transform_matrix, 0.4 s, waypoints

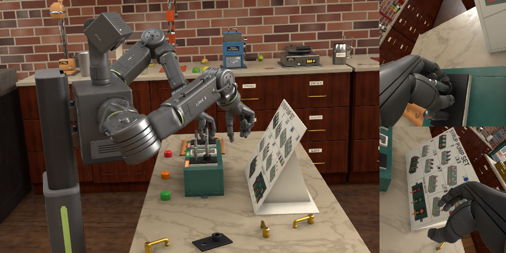R 392 -332 1053, 0 1 -100, 85 52 0, 41, tips 13 12 105, 20 66 106, 5 66 105, -8 34 55, -18 32 50. L 441 132 922, -2 3 -100, -91 -42 0, 19, tips 13 -24 104, 21 -57 105, 4 -55 105, -9 -36 47, -18 -35 43. Base. Camera -111 -1643 1448, 26 93 -25, 96 -28 -5
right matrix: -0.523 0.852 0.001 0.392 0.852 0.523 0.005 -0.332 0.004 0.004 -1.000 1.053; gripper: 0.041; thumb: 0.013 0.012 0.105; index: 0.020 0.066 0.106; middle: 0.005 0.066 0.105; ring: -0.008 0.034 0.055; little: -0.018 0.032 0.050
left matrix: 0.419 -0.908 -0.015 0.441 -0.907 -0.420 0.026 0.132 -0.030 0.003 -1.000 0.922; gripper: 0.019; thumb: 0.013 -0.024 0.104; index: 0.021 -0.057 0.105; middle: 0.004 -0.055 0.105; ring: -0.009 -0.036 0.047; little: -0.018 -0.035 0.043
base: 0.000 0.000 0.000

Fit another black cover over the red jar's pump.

right matrix: -0.523 0.852 0.001 0.392 0.852 0.523 0.005 -0.332 0.004 0.003 -1.000 1.053; gripper: 0.042; thumb: 0.013 0.012 0.104; index: 0.020 0.067 0.106; little: -0.018 0.032 0.049
left matrix: 0.420 -0.908 -0.015 0.441 -0.907 -0.420 0.026 0.132 -0.030 0.002 -1.000 0.922; gripper: 0.028; thumb: 0.013 -0.019 0.105; index: 0.021 -0.062 0.105; middle: 0.004 -0.060 0.105; ring: -0.009 -0.036 0.048; little: -0.018 -0.034 0.044
